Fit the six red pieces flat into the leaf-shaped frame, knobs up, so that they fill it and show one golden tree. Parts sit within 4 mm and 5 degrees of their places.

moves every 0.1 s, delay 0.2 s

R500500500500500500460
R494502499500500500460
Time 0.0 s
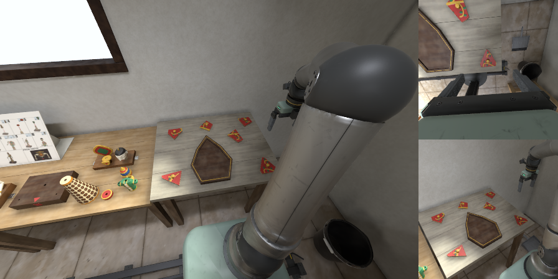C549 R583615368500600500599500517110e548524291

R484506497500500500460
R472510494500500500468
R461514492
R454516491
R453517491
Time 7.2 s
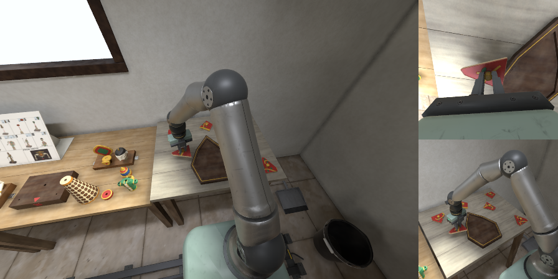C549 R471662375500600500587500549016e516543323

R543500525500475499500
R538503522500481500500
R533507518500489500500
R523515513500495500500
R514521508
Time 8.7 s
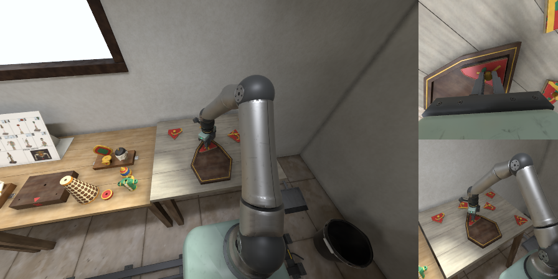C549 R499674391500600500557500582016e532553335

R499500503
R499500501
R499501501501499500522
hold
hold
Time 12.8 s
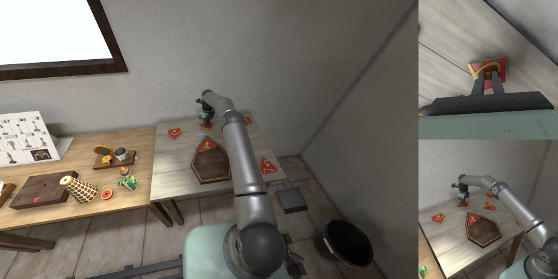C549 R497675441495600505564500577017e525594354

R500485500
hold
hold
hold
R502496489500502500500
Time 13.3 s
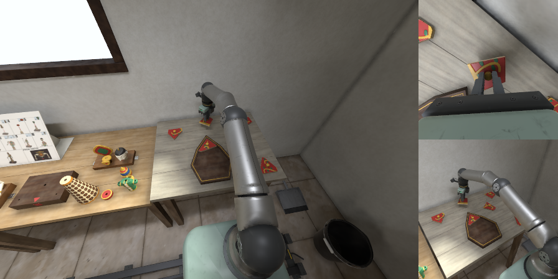C549 R497666441495600504564500577017e525590353

R505492477500506500500
R508488464500511500500
R509490456500515500500
R511492451500518500500
R511496450499519500500
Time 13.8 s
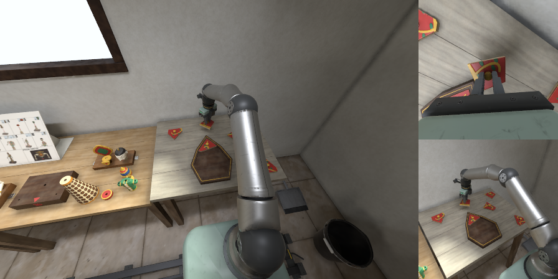C549 R500662427496600506575499566017e531568345

R511499450499520500500e506462473
R510499450499520500500e504466472
R511500450499519500500e499469472
R510501450499519500500
R510500450499519500500
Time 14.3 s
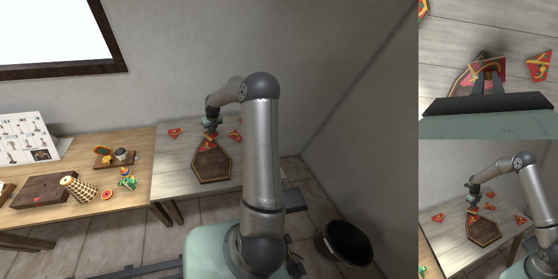C549 R506661399498600507594500533017e533546329

R510500450499519500500
R510500451499520500500
R511500451500519500500
R510500453500516500500
R509501456499513500500
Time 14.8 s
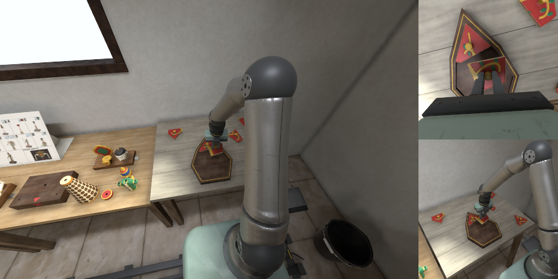C549 R512661371500600508600500496017e530533312

R508504462499508500500
R507509468
R504516478
R502521488
R501521495
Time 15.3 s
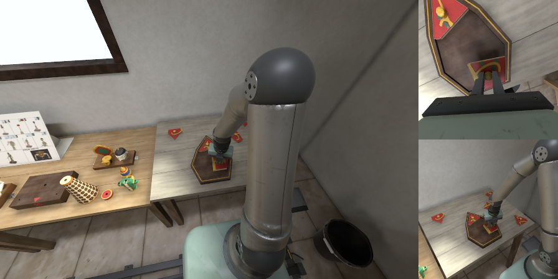C549 R516666352501600507599500483017e529529304

R500517499
R500512500500501500500
R500508500
R500504500
hold
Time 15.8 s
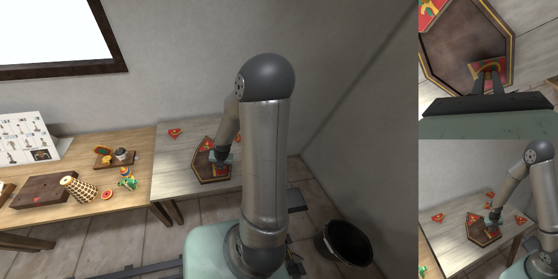C549 R516674351501600507598500482017e526533311

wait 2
R501500498
R502501497
R502501498500499500500
R501501499
hold
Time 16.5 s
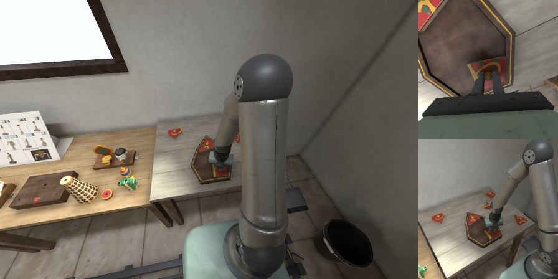C549 R517675350501600507599500483017e526533311

R500500499500500500521
hold
R500500499
hold
R500498500
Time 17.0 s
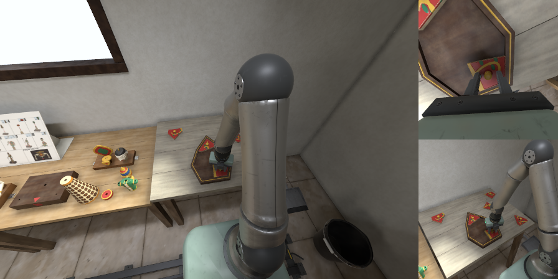C549 R517675350501600507599500483038e526533311

R500488501
R502478503
R507475513
R513479525501499500500
R519488536501498499500
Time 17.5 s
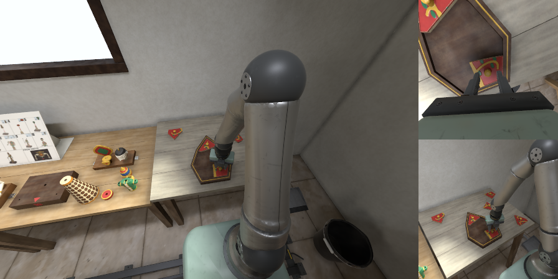C549 R518667353501600508599500483038e530529305

R523494544502496499500
R525499549503495500500
R525500549503495500500
R525500549503495500500
R525500549504495499500
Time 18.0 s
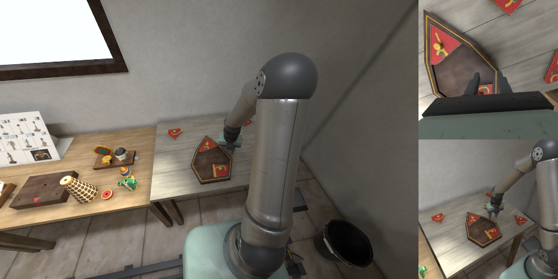C549 R532663379501599512600500492038e538534314

R525500548504495499500
R524500548504494500500
R525500549504494500500
R525500549504495500500
R524500548504495500500e522526520
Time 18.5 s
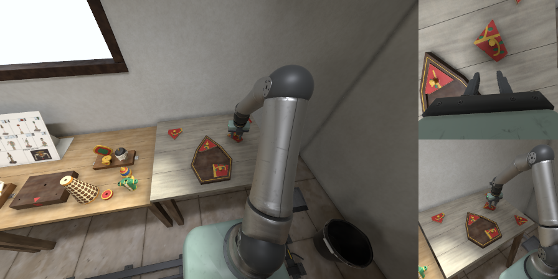C549 R544663404500598518600500501038e547545326

R525499548504495500500
R525499549504495500500
R524500549504494500500
R524501548504495501500
R524504548503496501500
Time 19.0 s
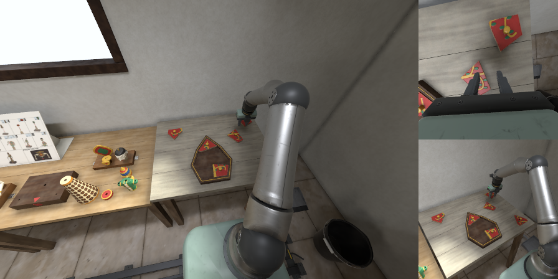C549 R558663431497597524599500512038e558562338

R520510544503496500500
R515516538
R508516525
R502516513501499500500
R501509505
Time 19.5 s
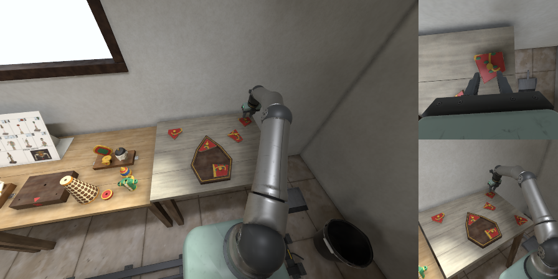C549 R568669452495596526599500517038e560589349

R500503502
hold
hold
R499509501
R499517502
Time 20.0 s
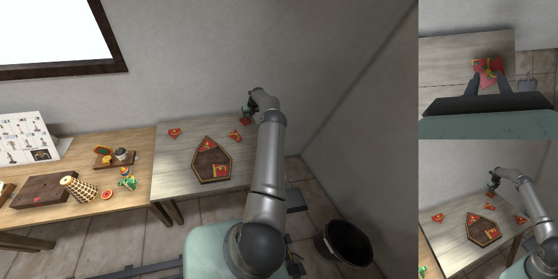C549 R568671453495596527598500518038e560592351

R499517503
R500511502
R500505501
hold
R500500500500501500500
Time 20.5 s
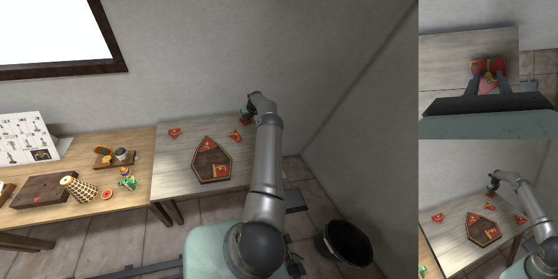C549 R568678455495596527598500518038e560597352

R500501500500501500462
hold
hold
hold
R500498500
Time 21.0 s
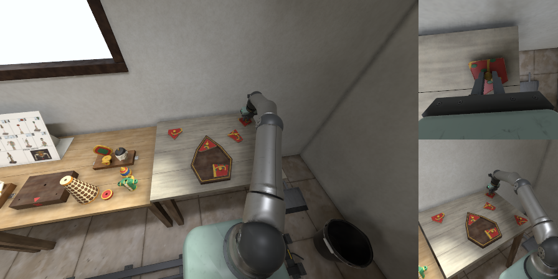C549 R568678455495596527599500517017e560597352

R500488500
R500477500
R500472500
R500475500
R500485500
R500495500
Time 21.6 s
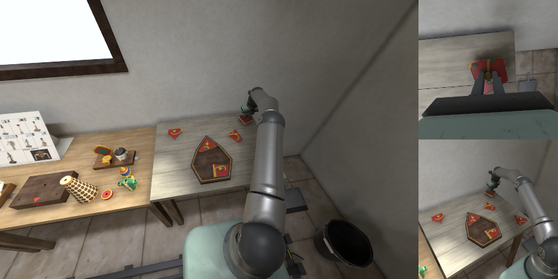C549 R568667455495596527599500517017e559591351

hold
hold
R493496490500503500500
R485492479500506500500
R478488468500511499500
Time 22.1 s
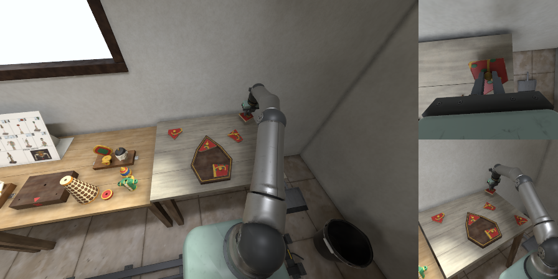C549 R567666454495596527599500516017e559587349

R472490461499516500500
R470492457499521500500
R471497455499524500500
R471500455499525500500
R471500455500526500500
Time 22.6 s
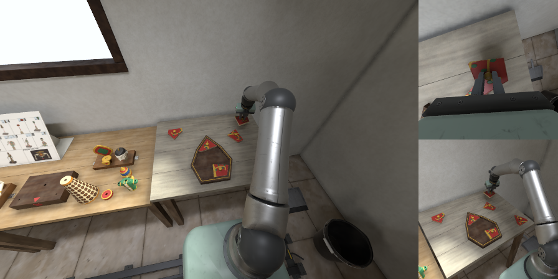C549 R553661434504596528599500487017e547558338

R470500455500526500500
R470500455499525500500
R470500456499525500500
R469501456499526500500
R469501455499526500500
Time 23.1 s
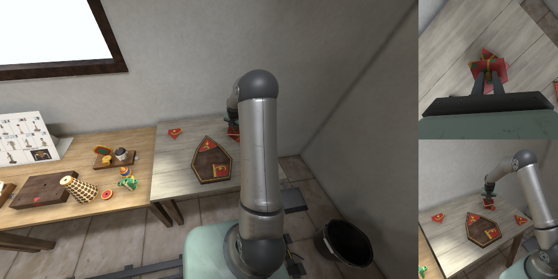C549 R537661409516596523581501441017e524544326

R470500455499525500500e469490478
R470500455499525500500e472491477
R469501455499525500500e473493477
R468501455500525499500e475494477
R469500455500524499500e478494476
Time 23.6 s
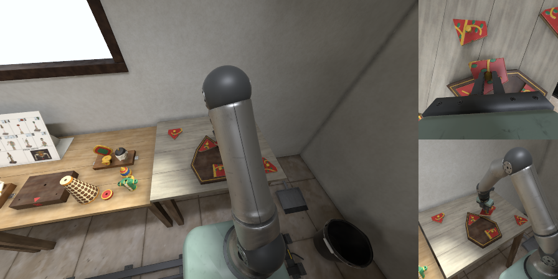C549 R521661384524596512544500410017e506539313

R470500457499521500500e482494477
R471501458499516501500
R474503463500510500500
R478507469500505500500
R484515478
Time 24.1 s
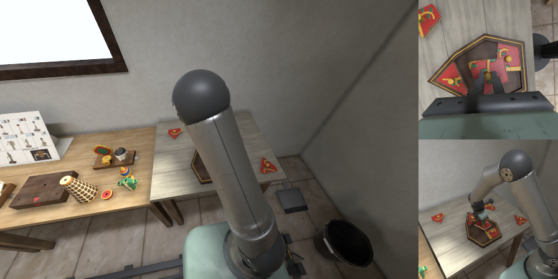C549 R504661360528596502507500400017e497535300

R490521487
R496522494
R499519498
R500514500
R500509501
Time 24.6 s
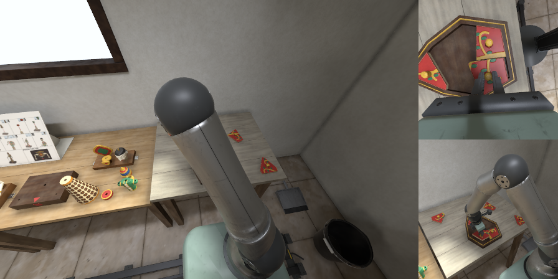C549 R498670351528596501504500400017e491539301

hold
R500501500
hold
hold
R500500496500501500500
R501501493
